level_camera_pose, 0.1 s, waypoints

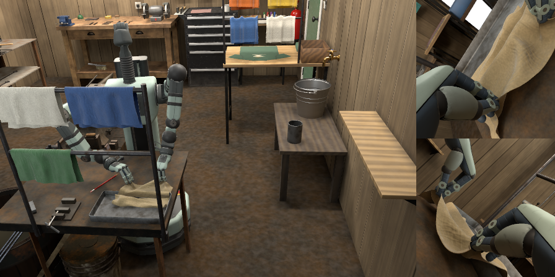R -403 952 1384, 53 75 -40, 53 -66 -54, 0, tips 14 38 105, 19 43 106, 5 41 107, -11 38 102. L -261 952 1384, -2 99 -10, 29 11 95, 0, tips 15 -40 104, 18 -46 106, 5 -36 104, -10 -38 102. Base. Camera 1724, -2 47 88, 100 4 0
R399738596553575460553434446000t500500500i500500500m500500500r500500500 L435738596498599490529511595000t500500500i500500500m500500500r500500500 B500500500

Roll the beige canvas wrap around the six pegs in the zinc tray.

R398736595553578467552439440000t503531484i496480490m499490494 L435736594497599490528511595000t502474486i498521490m500506496
